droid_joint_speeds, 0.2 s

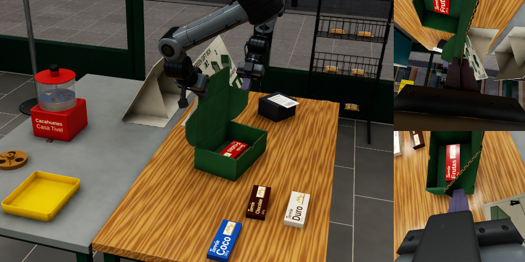R joints -4 29 -74 112 4 -39 5, 173 96 184, 26 65 -71, 93 -37 0, 0. L joints 62 66 -95 92 -64 36 -5, 329 298 276, -34 -66 -67, 89 -46 -1, 7. Torso joints 657. Base. Camera 327 1838 948, 1 -88 -47, -100 -2 2

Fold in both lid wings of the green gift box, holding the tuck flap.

[0.04, -0.31, -0.05, -0.20, 0.07, -0.11, -0.09, 1.00, 0.00, 0.00, 0.00, 0.00, 0.00, 0.00, 0.00, 1.00, 0.000, 0.000, 0.000, 0.00]
